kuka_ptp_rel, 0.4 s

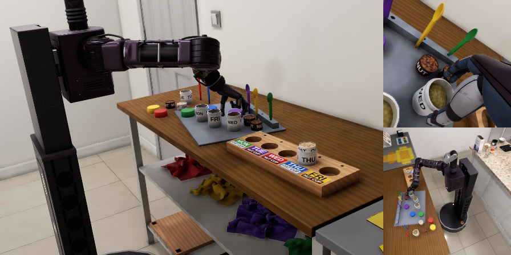R joints 90 44 -112 112 -137 78 -72, 515 -176 77, 0 0 -100, 88 -47 0, 64, tips 13 1 105, 20 78 106, 5 76 105, -9 34 55, -18 33 50. Torso joints 701. Base. Camera -260 -1392 549, 42 84 -34, 88 -47 -9

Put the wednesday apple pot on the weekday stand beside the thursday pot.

PTP_REL {A1 3.26, A2 -1.43, A3 -5.57, A4 -0.34, A5 0.62, A6 -2.82, A7 3.08}
GRIP(53.8)
SET_thumb({thumb_x -0.1, thumb_y 1.5, thumb_z 0.0})
SET_index({index_x 0.0, index_y -2.5, index_z 0.0})
SET_middle({middle_x 0.0, middle_y -5.7, middle_z 0.0})
SET_torso({t1 -7.3})
